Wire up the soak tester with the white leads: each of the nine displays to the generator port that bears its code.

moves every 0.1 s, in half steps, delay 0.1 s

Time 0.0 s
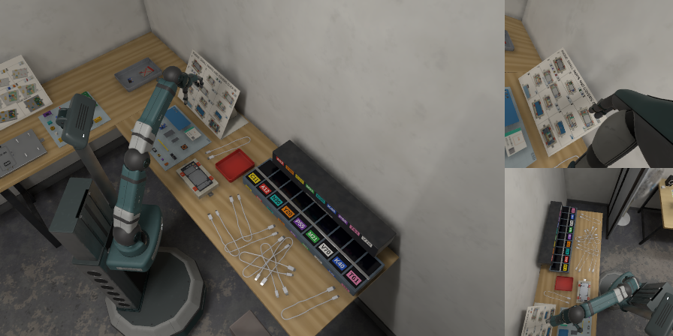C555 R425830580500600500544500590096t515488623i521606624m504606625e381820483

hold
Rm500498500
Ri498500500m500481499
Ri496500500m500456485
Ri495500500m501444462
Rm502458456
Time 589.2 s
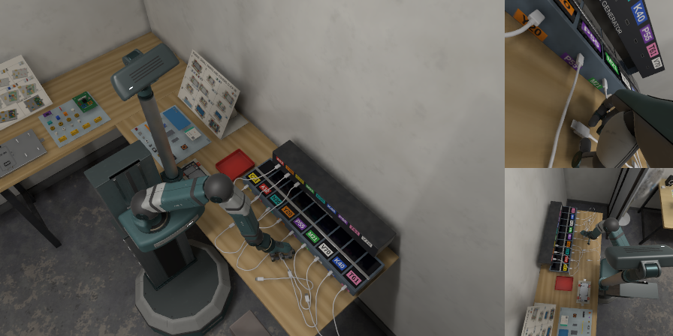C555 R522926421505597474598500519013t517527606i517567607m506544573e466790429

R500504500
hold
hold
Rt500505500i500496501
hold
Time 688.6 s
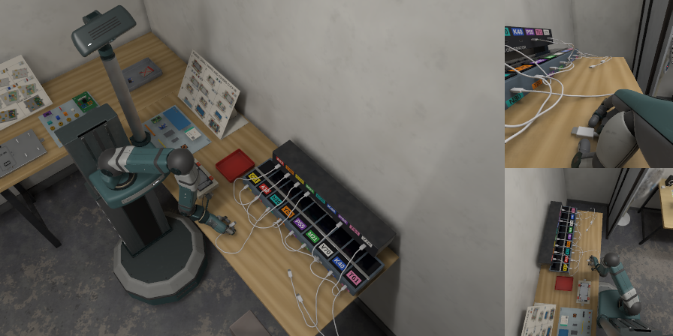C555 R466927464557574535552500415013t517527606i518567607m506544574e428802466

hold
hold
Rt500503500i500498500
Rt500505500i500495500
hold
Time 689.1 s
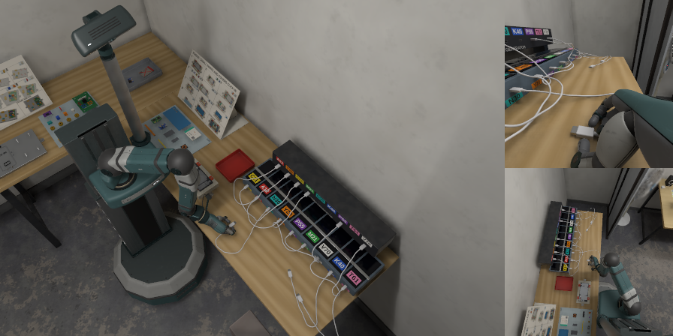C555 R466927464557574535552500415013t518527607i518566607m506544574e428803466

Ri501495500
Rt500502500i501495500
Ri501495500
Rt500499500i500499500
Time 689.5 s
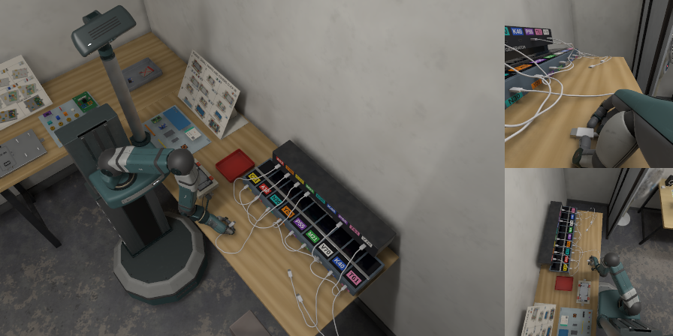C555 R466927464557574535552500415006t518531607i518561608m506543574e428803466

Rt500503498i501495498m500500498
Rt500507497i501492496m500500497
Rt500509496m500500497
Rt500506497i501494497m500500497
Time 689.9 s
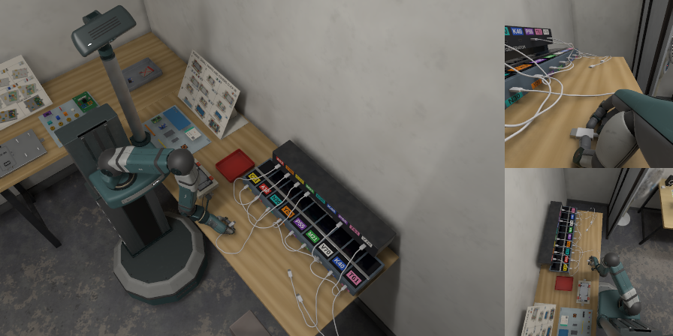C555 R466927464557574535552500415005t518532606i519559608m506543573e428803466

R500498500t500504498i501496498m500500497
R500496500m500500497
R500488500m500500497
R500482500m500500497
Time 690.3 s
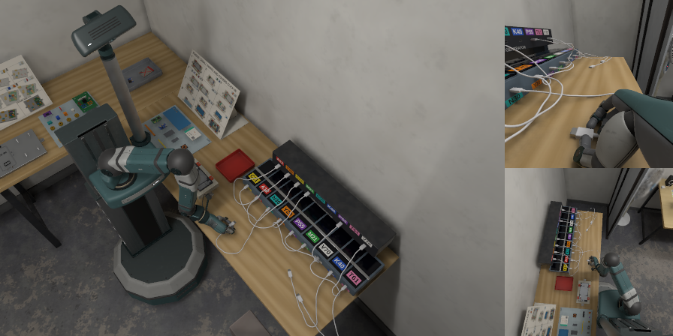C555 R466927464558574535552500415004t518532606i519559608m506544569e428802466

R500480500
R500484500m500500497
R500490500
hold
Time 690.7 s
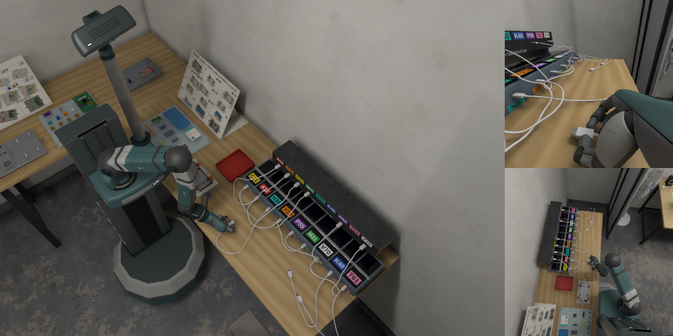C555 R466923464558574535552500415004t518532606i519559608m506544566e427799466

hold
R506486501
R516470500t500505497i501493497m500501500
R528444500500498500500t500506497i501492497m500501499
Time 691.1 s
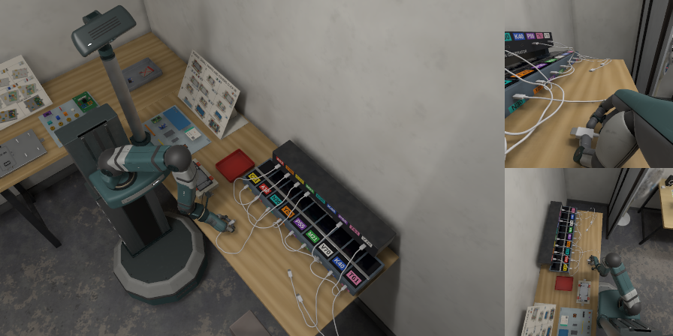C555 R467921464558574535552500415004t518532606i519559608m506544564e425795467

R542426501500496500500i501492496
R560426500t500507497
R577440499500496500500
R596462497502496499500
